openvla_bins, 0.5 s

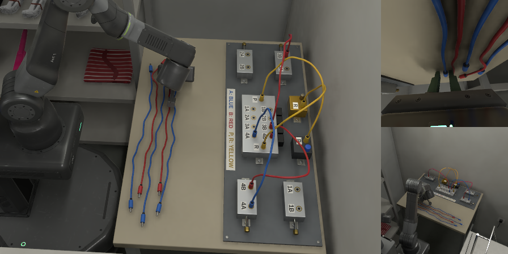R -39 -181 1510, 5 -17 98, -100 -6 4, 21. Base. Camera 1948, 0 -57 -82

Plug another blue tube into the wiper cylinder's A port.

128 128 128 128 128 128 0 128 128 128
